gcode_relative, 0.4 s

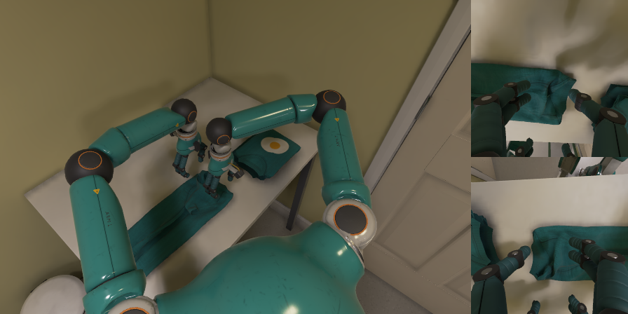R 437 -85 876, 0 0 -100, -42 91 0, 60, tips 0 -39 146, 12 38 147, -12 38 147. L 554 -27 876, 0 0 -100, 42 -91 0, 59, tips 0 39 145, 12 -38 146, -12 -37 147. Base. Camera -85 124 1646, 60 -29 -75, -43 -90 1

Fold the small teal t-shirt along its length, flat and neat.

T1 G91 G1 X-1.0 Y2.7 Z-12.0 A0.0 B0.0 C0.0 S59.8
T2 G91 G1 X0.5 Y-1.3 Z-12.9 A0.0 B0.0 C0.0 S59.3
